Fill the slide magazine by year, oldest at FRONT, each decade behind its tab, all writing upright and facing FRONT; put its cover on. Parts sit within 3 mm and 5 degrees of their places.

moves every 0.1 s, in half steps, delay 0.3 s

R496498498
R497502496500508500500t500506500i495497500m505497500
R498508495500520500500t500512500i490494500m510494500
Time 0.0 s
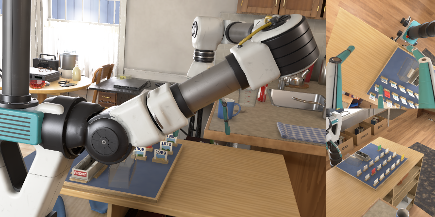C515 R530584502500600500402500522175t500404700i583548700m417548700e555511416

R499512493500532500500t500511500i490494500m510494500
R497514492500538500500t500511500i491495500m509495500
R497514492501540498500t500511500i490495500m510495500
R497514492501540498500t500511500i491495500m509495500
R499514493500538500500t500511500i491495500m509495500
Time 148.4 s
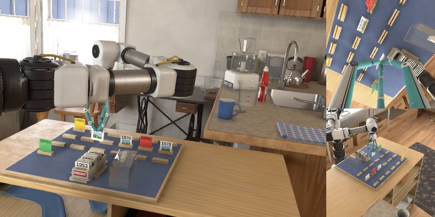C515 R446610555492600503477501403000t500493699i504504699m496504699e515546486

R504524462
R500520482
R499512493
R499506497
hold
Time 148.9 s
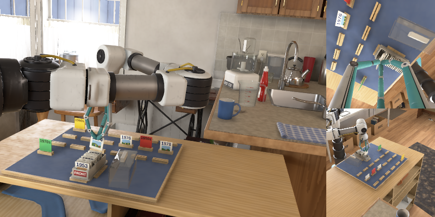C515 R448613541488599503477500403000t500493699i504504699m496504699e520548475

hold
hold
R499498497
R497502496504500500500
R497506494507500499500
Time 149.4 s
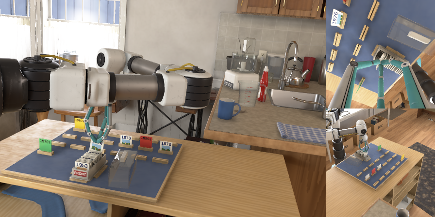C515 R449615540488599503477500403000t500493699i504504699m496504699e520547475

R497510492508500497500
R499510493
R502510496
R505506496
R505504496
R502506496500500496500
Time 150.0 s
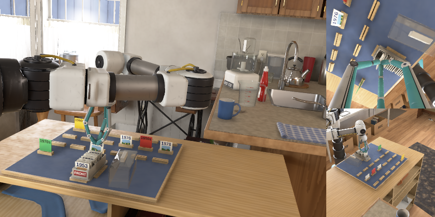C515 R449617540489599506477504403000t500493699i504504699m496504699e520547473

R496508498499500493500
R491510500497500489500
R490510502497500489500
R488510501497500489500
R491510500498500490500
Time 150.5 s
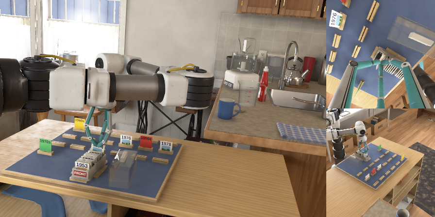C515 R449619539491599506477504403000t500493699i504504699m496504699e520547475

R492510498498500490500
R492510498498500490500
R494508499
hold
hold
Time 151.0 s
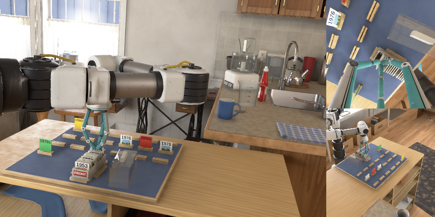C515 R448621540498600504477504403000t500493699i504504699m496504699e518546480

hold
R499498497t500511496i487491494m513491494
Rt500503498i496497497m503497497
Rt500494500i506503500m493503500
Rt500491501i510505501m490505501
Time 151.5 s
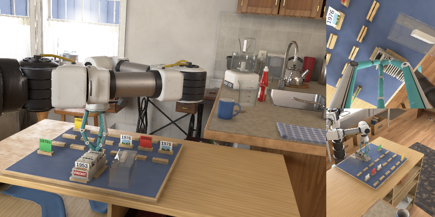C515 R448622540501600504477504403000t500493699i505504699m496504699e517546482

Rt500491501
Rt500496500i506503501m493503501
Ri504502501m495502501
Rt500501500i504501501m495502501
R499496497
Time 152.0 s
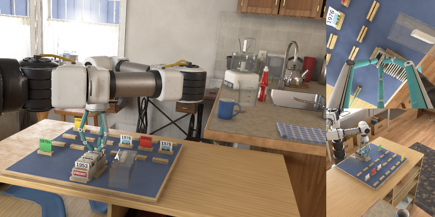C515 R448622540501600504477504403018t500482700i513508699m488508699e517546482

R499490497i503501501
R504482509m498501501
R515474528i499500500m501500500
R529476558m502499500
R543484590
R555492612497500501500m502499500
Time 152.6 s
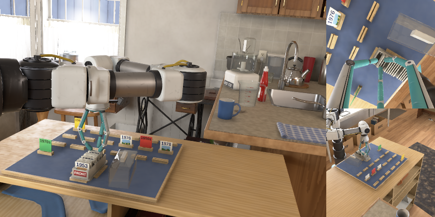C515 R448621541501600504477504403025t500483700i517509700m483510700e517546483

R560498623497498501500
R562500624497498501500
R562500624497500501500
R557500615498500499500
R552500604
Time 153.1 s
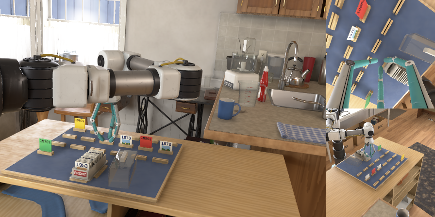C515 R458619561500600501478501402022t500483700i516509700m485508700e512546491

R541506582
R528514555
R516518531503500499500
R505514512
R501506503
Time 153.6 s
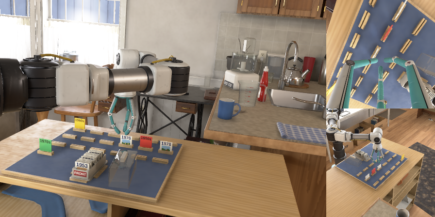C515 R468620584500600499478499402022t500483700i516509700m486508700e505546503

hold
hold
hold
R500506496t500505500i495497500m505497500
R500514496500502500500
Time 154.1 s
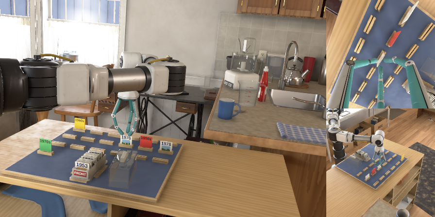C515 R470623587500600500478500402022t500483700i516509700m486508700e504546504

R500518496t500505500i495497500m505497500
R499514497t500505500i495497500m505497500
R499506497t500505500i495497500m505497500
Rt500501500i495497500m505497500
Ri495497499m500499499
Rt500506498i494496497m506495497
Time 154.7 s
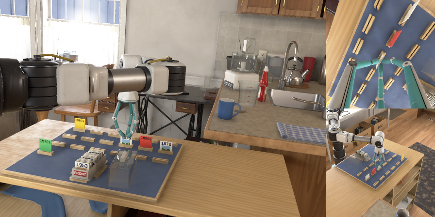C515 R470626587500600500477500403006t500491700i508505700m493504700e504547504

Rt500512496i489493495m513492494
R499494497t500516494i485490492m519489491
R499474497i484490492
R498450495m517489492
R491418482
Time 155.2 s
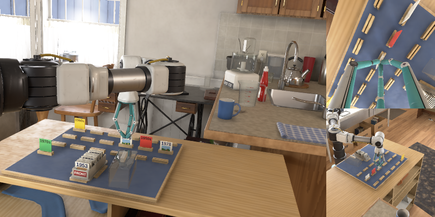C515 R470626587500600500477500403000t500492700i505503699m496503699e504547504

R484404462
R467420429503500504500
R454452397503500508500
R446482375502500513500
R442492368502500514500
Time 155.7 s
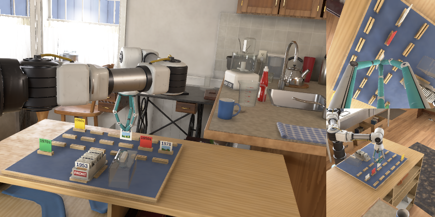C515 R469613584500600500477500403000t500492699i504503699m496503699e507545500

R440498368502500514500
R439498369500500513500
R443502380499500511500
R451506395
R464518427
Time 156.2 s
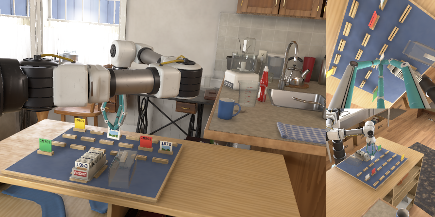C515 R459610562493600503477502403000t500492699i504503699m496503699e515544486

R478526455
R490524479e505540491
hold
R497506496
hold
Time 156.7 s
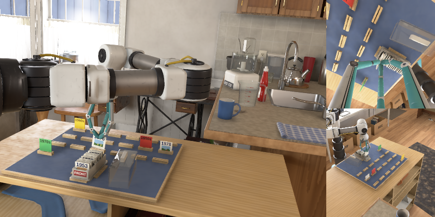C515 R449613542489599503477500403000t500492699i504503699m496503699e519544476

hold
hold
hold
R497502496502500501500
R497506494504500500500
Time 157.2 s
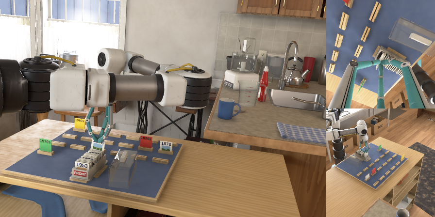C515 R449615542488599503477500403000t500492699i504503699m496503699e519548476

R495510493506500501500
R497510494
R501508494
R506506497
R506504497499502497500
R501506498
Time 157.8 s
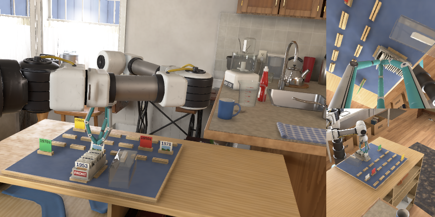C515 R449617541488599505477502403000t500492699i504503699m496503699e520548474

R495508497499500493500
R491510500498500490500
R491510500498500487500
R488510501498500487500
R491510500498500490500
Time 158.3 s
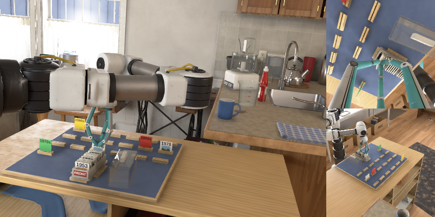C515 R449619541490599505476502403000t500492699i504503699m496503699e520548474

R492510498497500492500
R492510498497500492500
R494508499
hold
hold
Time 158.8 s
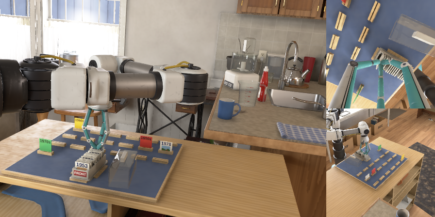C515 R448621541497600503477502403000t500492699i504503699m496503699e518547480

hold
Rt500508497i491494496m509494496
Rt500501500i499499500m501499500
Rt500499500i501500500m499500500
Rt500499500i501501500m499501500
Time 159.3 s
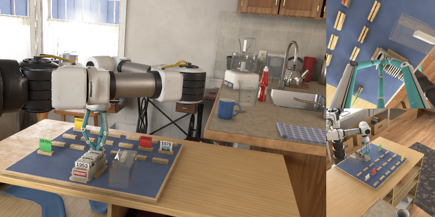C515 R448622542499600502477502403000t500492699i504503699m496503699e517547483

Rt500499500i502501500m498501500
Rt500498500i502501500m498501500
Rt500492499i508504500m491505500
Ri510505500m489505500
Rt500497500i510505500m489505500
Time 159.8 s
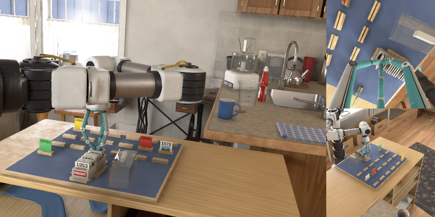C515 R448622542499600502477502403005t500489700i506504699m494505699e517547483

Ri507504501
R499496497i505502501
R499490497i503501501m501499500
R508482502m503498500
R526474511i499499500m503498500
